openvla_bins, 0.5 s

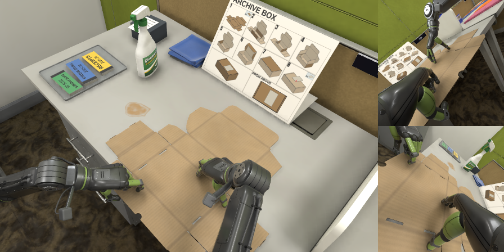R 65 176 859, -1 63 77, -55 -65 52, 96, tips 15 -12 123, 21 106 124, 4 106 124, -13 107 122, -28 104 102. L -171 196 859, 31 55 78, -92 38 10, 32, tips 15 -14 113, 15 -78 112, 6 -44 73, -10 -40 65, -21 -39 58. Base. Camera 781, 1 -65 -76

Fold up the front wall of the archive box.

128 128 128 127 129 128 255 128 128 128 128 128 128 128 129 129 128 128 128 128 128 128 138 104 115 126 124 131 93 128 130 127 128 126 128 128 128 129 128 128 129 128 128 129 128 128 128
